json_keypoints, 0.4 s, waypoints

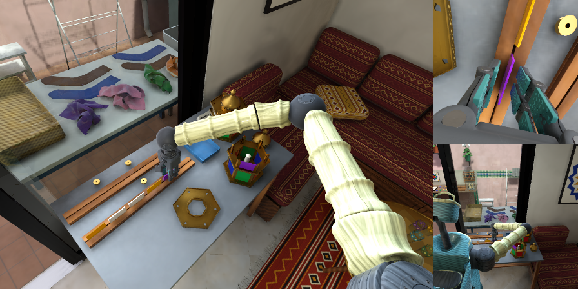R 761 -205 48, 0 0 -100, 99 15 0, 29. Base. Camera 278 83 948, 42 -48 -77, -63 -76 13
{"arm": {"points": [761.0, -204.9, 168.1, 736.4, -208.8, 48.2, 784.9, -201.7, 48.0]}, "base": [0.0, 0.0, 0.000]}

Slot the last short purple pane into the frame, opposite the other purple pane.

{"arm": {"points": [761.1, -205.4, 167.7, 750.9, -207.1, 47.7, 770.7, -204.3, 47.7]}}
